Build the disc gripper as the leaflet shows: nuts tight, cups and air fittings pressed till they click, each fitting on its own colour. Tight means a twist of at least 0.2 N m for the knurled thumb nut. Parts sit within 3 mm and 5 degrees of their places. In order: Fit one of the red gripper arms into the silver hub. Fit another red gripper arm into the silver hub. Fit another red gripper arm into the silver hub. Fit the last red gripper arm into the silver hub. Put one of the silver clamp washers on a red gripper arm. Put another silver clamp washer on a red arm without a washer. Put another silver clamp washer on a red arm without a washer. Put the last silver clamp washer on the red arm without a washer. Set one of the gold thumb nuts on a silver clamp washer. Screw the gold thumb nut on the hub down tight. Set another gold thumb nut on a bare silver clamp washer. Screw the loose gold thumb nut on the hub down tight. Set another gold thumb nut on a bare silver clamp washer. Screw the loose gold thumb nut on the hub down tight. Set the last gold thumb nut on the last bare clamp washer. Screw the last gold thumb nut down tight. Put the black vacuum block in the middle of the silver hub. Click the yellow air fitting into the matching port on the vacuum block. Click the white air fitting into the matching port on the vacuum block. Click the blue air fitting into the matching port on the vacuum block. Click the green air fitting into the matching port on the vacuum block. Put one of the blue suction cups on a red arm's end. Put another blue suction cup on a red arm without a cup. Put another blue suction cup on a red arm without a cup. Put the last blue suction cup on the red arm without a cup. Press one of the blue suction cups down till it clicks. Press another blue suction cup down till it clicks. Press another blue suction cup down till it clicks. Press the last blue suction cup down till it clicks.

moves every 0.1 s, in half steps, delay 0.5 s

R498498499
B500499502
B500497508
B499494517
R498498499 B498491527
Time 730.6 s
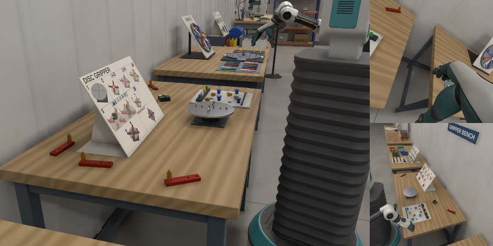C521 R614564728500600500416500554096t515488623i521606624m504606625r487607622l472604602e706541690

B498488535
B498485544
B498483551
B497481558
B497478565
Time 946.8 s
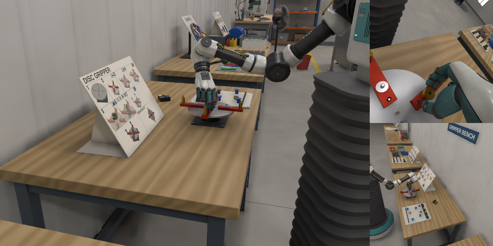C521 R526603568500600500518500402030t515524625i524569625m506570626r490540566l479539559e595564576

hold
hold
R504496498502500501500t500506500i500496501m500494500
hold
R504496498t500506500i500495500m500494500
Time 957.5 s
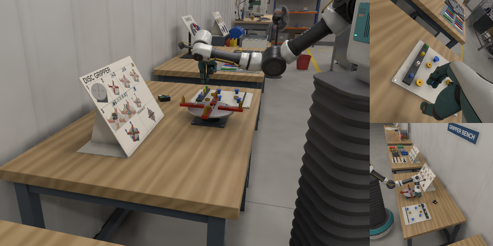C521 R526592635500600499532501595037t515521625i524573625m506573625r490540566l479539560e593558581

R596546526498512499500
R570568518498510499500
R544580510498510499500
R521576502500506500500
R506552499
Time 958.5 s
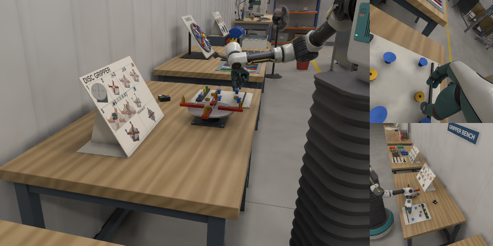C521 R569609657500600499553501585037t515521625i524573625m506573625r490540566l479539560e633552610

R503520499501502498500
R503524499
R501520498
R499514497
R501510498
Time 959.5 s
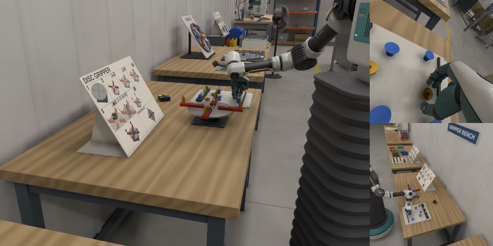C521 R569619658500600500554500584037t515521625i524573625m506573625r490540566l479539560e630559605

Rt500505500i500496500m500495500
Rt500505500i500496500m500495500
Rt500505500i500496500m500495500
Rt500505500i500496500m500495500
Rt499500500i500496500m500499500
Ri500496500
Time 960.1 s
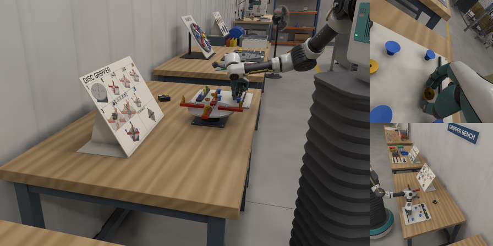C521 R569620658500600500554500584030t515524625i524570625m506569625r490540566l479539560e630559604

R501494498t500503499i500499500m500498499
R501488498t501509498m500496499r500500499l500500499
R501480498t501513497i499498499m500494498r500500497l500500497
R501474496t501514496i499495498m499493497
R501470496t501512497i499494498r500500497l501500497
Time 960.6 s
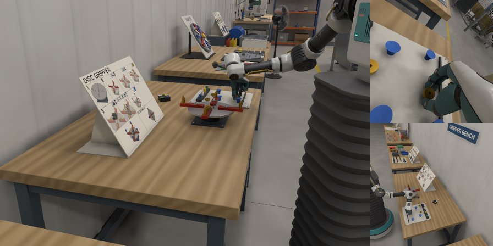C521 R569620658500600500554500584021t515528625i524564625m506565626r490540566l479539560e630559604

R501472498r500500497l501501498
R501480498r500500497l501501498
Rt500512497r500500497l500500498
hold
Rr500501497l500500498
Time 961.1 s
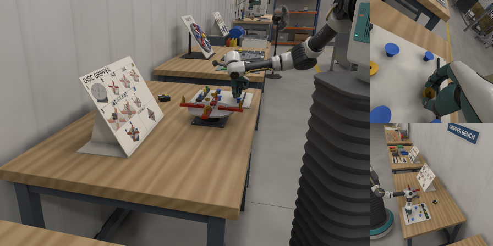C521 R569617658500600500554500584019t516530624i524564625m506564626r490540564l479539557e631558606

hold
R497482493496496499500
R493458486491490496500r499501498l500501499
R484444470481478492500
R475452452468466486500
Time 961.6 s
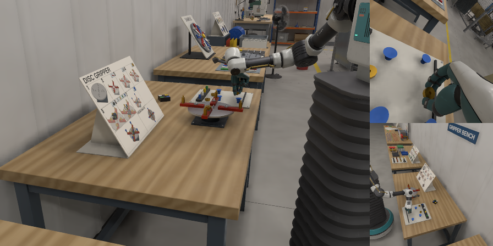C521 R569614658500600500554500584018t516530625i524563625m506564625r490540560l479540554e632556608

R468466440461454483500r500502499l500501499
R467472437458450484500
R472472438460448485500
R476470443460446488500
R479472445462444492500
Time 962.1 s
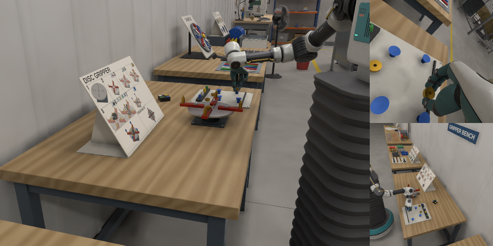C521 R567607654504600492545506589018t516530625i524563625m506564625r490541557l478541552e632551611

R480472448464444493500
R478472450466444494500
R480472451465442496500
R482474455465442498500
R483476457467442499500
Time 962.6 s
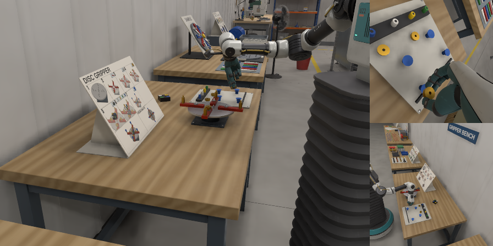C521 R561600638527590465507534594018t516530625i524563625m506564625r490543556l478542551e626549611

R482478459469442503500
R481480461469440506500
R480480465471440507500t499512497
R480482465470440509500
R479484467471440512500
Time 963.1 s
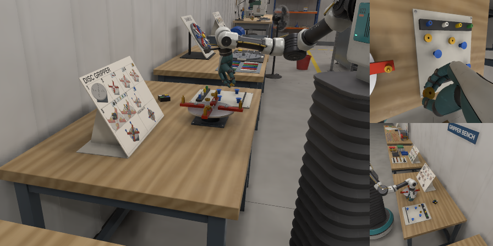C521 R557594626550577460467560573018t516530625i524563625m506564625r490543556l478542551e621549610

R478484468472440513500
R475488469474440517500
R472490469475442519500
R470492470476440522500
R467492471477440523500
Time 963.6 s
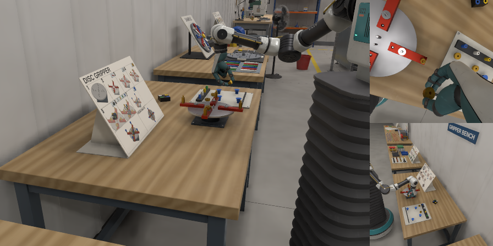C521 R553590618565570470436571530018t515530625i524563625m506564625r490543556l478542551e615550607

R467496471478442526500
R463498468478442526500
R462500467478444529500
R457500464481444533500
R454502464482446534500
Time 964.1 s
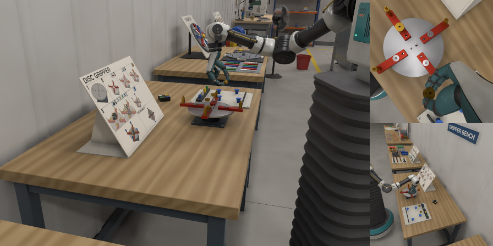C521 R546588611564576488424561478018t515530625i524563625m506564625r490543556l478542551e608551603

R453504462483446537500
R450504457483446537500
R448504456483448539500
R444506451484448542500
R442512449486450543500
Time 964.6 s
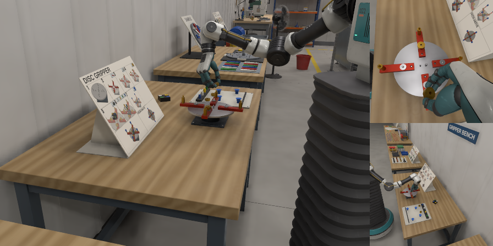C521 R535589604547588501434535433018t515530625i524563625m506564625r490543556l478542551e601552597

R451522455490460537500
R473540472496476521500
R493540488499490509500
R501522496
hold
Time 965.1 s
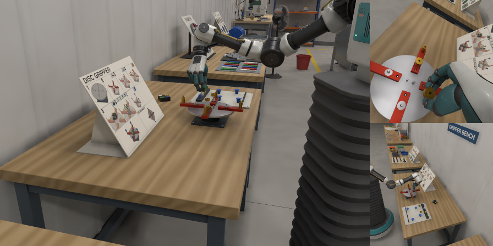C521 R520592594515599501464506407018t515530625i524563625m506564625r490543556l478542551e593552590

R503496499
hold
hold
hold
hold
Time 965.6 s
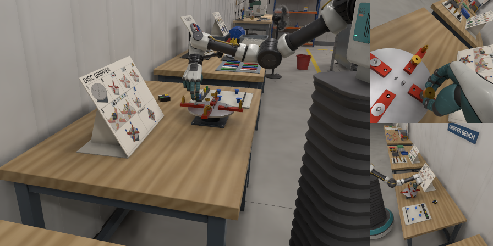C521 R514600588502600498479499402018t515530625i524563625m506564625r490543556l478542551e588552584

R504494498
hold
R506494499
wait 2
Rt501512496m501494498
hold
R501500496
R502504494
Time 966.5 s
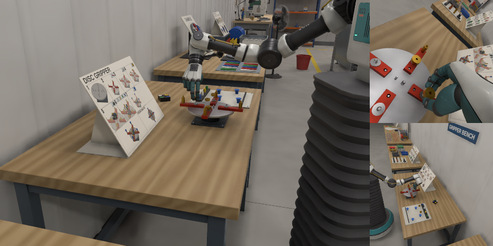C521 R514599589501600499479499402018t515530625i524563625m506564625r490543556l478542551e589552584

R502506494502500501500
R502506497
R502506497
R504504498
R504502498
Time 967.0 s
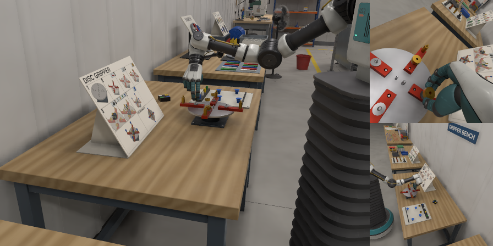C521 R514600588502600498479499402018t515530624i524563625m507564626r490543556l478542551e589553584

R504502498
Rt502512497i499494498m499493498
hold
hold
R503500499502526501500t502514496m500492497
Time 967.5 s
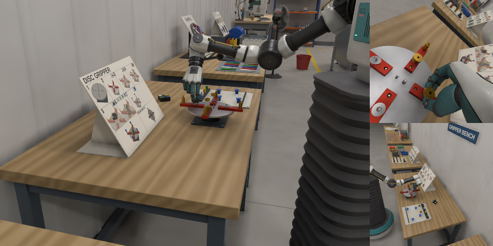C521 R514602588501600499479499402018t515530624i524563625m507565626r490543556l478542551e589553583

R503500499503552502500t502515496i499494498
R504500498503578502500
R504500498502594501500
R504500498499602502500
R503500495499604502500
R503500495499604502500
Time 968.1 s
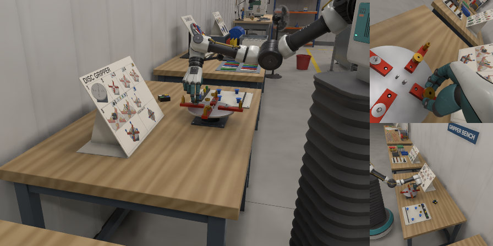C521 R514603588501600499474500403018t516530624i524563625m506564625r490543556l478542551e590554584

R503500495500608500500
R502500494500612500500
R501500496500614500500
R501500496502618501500
R501500496503622499500
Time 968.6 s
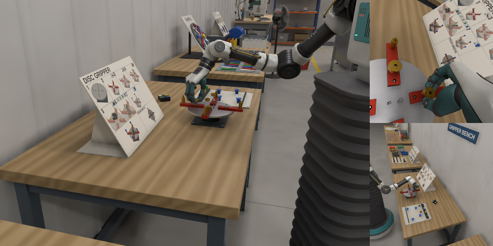C521 R514603588500600500415500447018t516530624i524563625m507564625r490543556l478542551e611565590

R501500496501624498500
R501500496501624498500
R501500496501624498500
R501500496501626498500
R499500497501622498500
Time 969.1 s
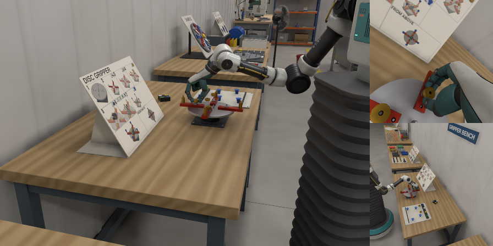C521 R514603588500600499407500537018t515530624i524563625m507564625r490543556l478542551e614577573

R499498497501618498500
R499498497500610500500
R502498497500596500500
R502498497500578500500
R501498498500562500500
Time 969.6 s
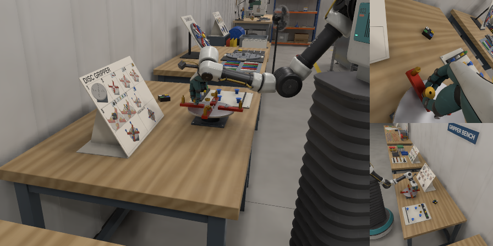C521 R514603588500600499485501599018t515531624i524563625m507564625r490543556l478542551e596572552

R501498498500550500500
R502498497500532500500
hold
hold
Rt503513496
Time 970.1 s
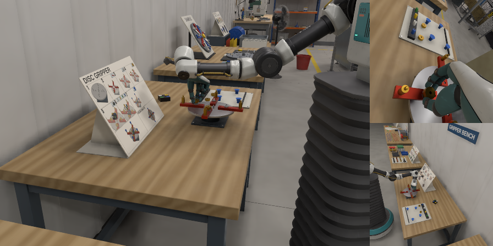C521 R514603588500600500566500575018t515531624i524563625m507565625r490543556l478542551e575552549

R502496497499496502500t501506499i499497500m500496499
R504496498499490502500t500499500i500501500m500501500
R504496498500474500500t500498500i500502500m500502500
R504496498500454500500t500496500i500504500m500504500
R505496496500430500500i500504500m500504500
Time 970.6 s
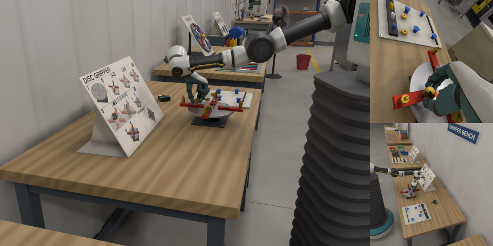C521 R514603588501600500582499558018t515531624i524563625m507565625r490543556l478542551e568541550

R505496496502414501500t500496500
R504496498502400501500i500501500r500499502l500500503
R503496499500392500500t500498500r500498506l500499504
R503496499500384500500i500501501r500499504l501498506
R503496499500382500500r500497504l501499503
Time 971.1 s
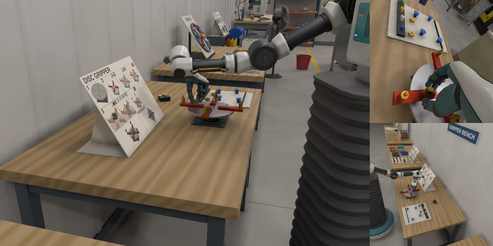C521 R514603588501600500571500571023t516528624i524566625m507567626r490543556l478542551e573550549

R503496499502380501500i500501500r500498504l500500502
R501496498502382501500l500500502
R501498498500380500500
R501496498499380502500r500501501
R501496498497382501500r500501501
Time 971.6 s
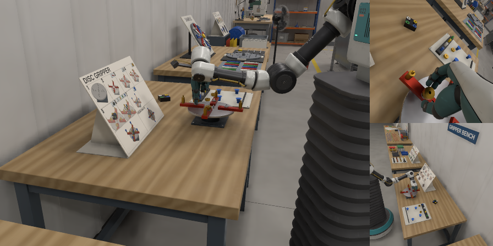C521 R514603588500600499495501600030t515524624i524569625m507570626r490541561l478541555e593571551

R501496498497384501500r500501501l500499501
R501496498497388501500
R501496498497392501500r500500501
R499496497497394501500
R498496499498398499500l501500500
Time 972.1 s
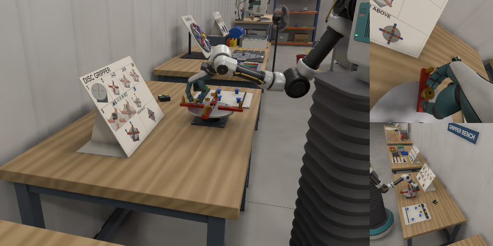C521 R514603588501600501412500548031t515524624i524570625m507570626r490539565l478540558e612577569

R500494500498398499500
R500494500498398499500
R500494500498398499500
R499496497498408499500
R502494497498422499500
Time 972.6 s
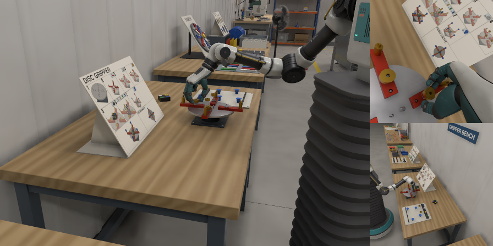C521 R514603588500600501410500456031t515524624i524570625m507570626r490540566l478539559e613567589

R505494496498434499500
R505492496500448500500
R505494496500470500500
hold
hold
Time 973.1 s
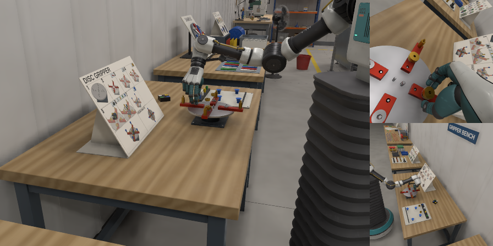C521 R514603588500600500473500404031t515524624i524570625m507570626r490540566l479539559e591555584

hold
hold
R503494495503502499500t500505500i500495500m500494500
hold
R505494496503502499500t500505500i500495500m500494500
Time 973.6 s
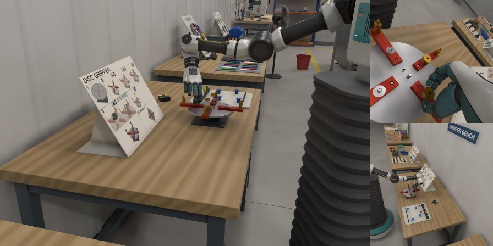C521 R514603588500600499510499400031t515524624i524570625m507570626r490540566l479539559e578544577

Rt499500500i500495500m500494500
R505494496500504500500i500495500m500494500
R504496498500510500500t500502499i500499500m500498499
R503496499500528500500t501509498i499499499m499498498r500500499
R504496501500548500500t502515496i499497498m499495497r500500497l500500498
